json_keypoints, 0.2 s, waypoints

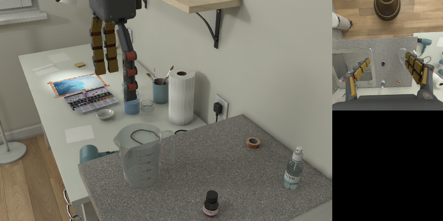R 634 -15 393, -1 0 -100, 0 100 0, 111. Camera 462 -545 667, 39 76 -52, 89 -46 0
{"arm": {"points": [634.6, -14.7, 513.3, 633.6, -80.3, 393.4, 633.6, 50.2, 393.1]}}

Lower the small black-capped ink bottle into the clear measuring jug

{"arm": {"points": [670.0, -24.7, 476.0, 670.2, -70.0, 355.9, 670.2, 20.6, 356.0]}}
